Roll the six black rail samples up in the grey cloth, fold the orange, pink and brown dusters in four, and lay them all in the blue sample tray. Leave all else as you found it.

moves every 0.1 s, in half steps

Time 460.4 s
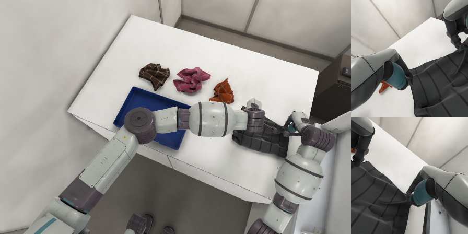C569 R631743324500600501534499594000t519552651i525567654m509555579e577731206 L584741342500600500463500407000t520452652i527438654m509443575e458683313

R489474470 L489474472t501501499i501497501m500499498
R490474468 L489474470t500502500i499497501m500501503
R490476466t507532485 L489474470t500502500m500502506
R488476465 L487476469t501495498i501505498m500502508
R488476465 L488478467t500506501i499498501m500501516
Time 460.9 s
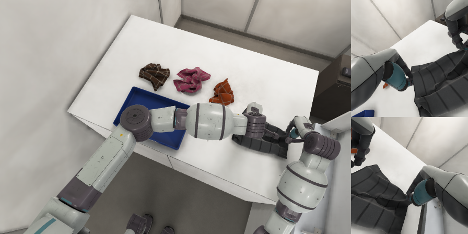C569 R628736316500600501534499594000t519552651i525567654m509555579e578732200 L581735334500600500463500407000t521452651i527436654m509445581e455682315

R488480463 L488480467t500503501
R487484463i507466482 L488482463e491488506
R489486461 L487486461
R487488459t507532484 L485488461t501498501i500501500
R487488461 L485492463
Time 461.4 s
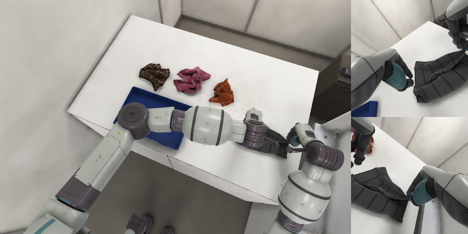C569 R625732307500600501534499594000t519552651i525567654m509555579e580735192 L578731326501600500463501407000t521456653i525433656m509445593e453680317

R489492470 L489492470t501498500i500501499
R494494477 L492494476t500496500
R496498487 L496498487t500496500i500501500
hold
Lt500496500
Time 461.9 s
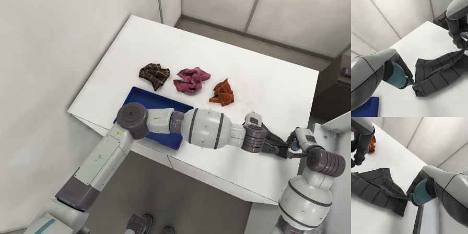C569 R624731302500600501534499594000t519552651i525567654m509555579e580736188 L577730321500600500463500407000t521452653i525434656m509445593e452680317

Lt502486495i502516494m500500498
Lt504472488i505529487m500501496
Lt502483494i502516494
Lt501490497i501505498m500500496
Lt502488496i502508497m500500496
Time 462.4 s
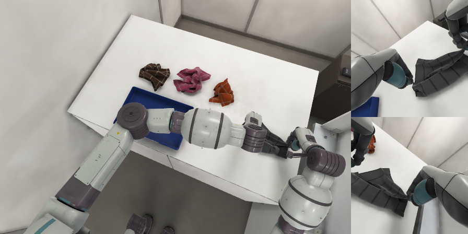C569 R624731302500600500534500594000t519552651i525567654m509555579e580735188 L577730321500600500463500407000t520450653i525436655m509446588e452680317

Lt501491496i502508497m500500496
Lt501498499i501501500m500500496
Lm500500496
Lt501499499
Lm500500499
Lm500500501
